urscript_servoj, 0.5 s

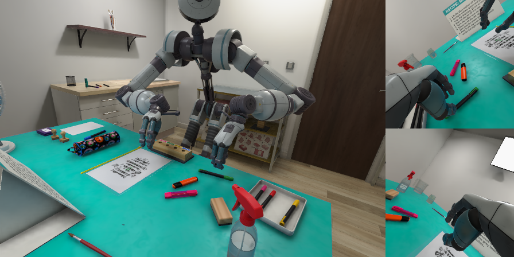R joints 68 23 -74 109 -14 -57 66, 704 165 121, 52 24 -82, 74 35 57, 30, tips 22 33 153, 34 83 154, 9 84 155. L joints 11 60 2 122 40 -62 31, 568 439 74, 0 1 -100, -100 -2 0, 23, tips 21 -36 154, 34 -80 154, 9 -80 154. Torso joints 466. Base. Camera 1219 707 466, -79 -50 -34, -55 83 6
servoj([1.1864, 0.4076, -1.2841, 1.9090, -0.2360, -1.0016, 1.1594]) # right
rq_move(190) # right
set_thumb([0.022, 0.033, 0.153]) # right
set_index([0.034, 0.083, 0.154]) # right
set_middle([0.009, 0.084, 0.155]) # right
servoj([0.1887, 1.0502, 0.0292, 2.1304, 0.6899, -1.0855, 0.5490]) # left
rq_move(205) # left
set_thumb([0.021, -0.036, 0.154]) # left
set_index([0.034, -0.080, 0.154]) # left
set_middle([0.009, -0.080, 0.154]) # left
set_torso([0.466])
set_base([0.000, 0.000, 0.0000])

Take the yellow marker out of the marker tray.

rq_move(189) # right
set_thumb([0.022, 0.032, 0.153]) # right
set_index([0.034, 0.084, 0.155]) # right
servoj([0.1594, 1.0244, 0.1417, 2.1269, 0.6140, -1.2180, 0.7318]) # left
rq_move(238) # left
set_thumb([0.022, -0.049, 0.151]) # left
set_index([0.033, -0.073, 0.153]) # left
set_middle([0.009, -0.073, 0.153]) # left
set_base([0.000, 0.000, -0.0001])
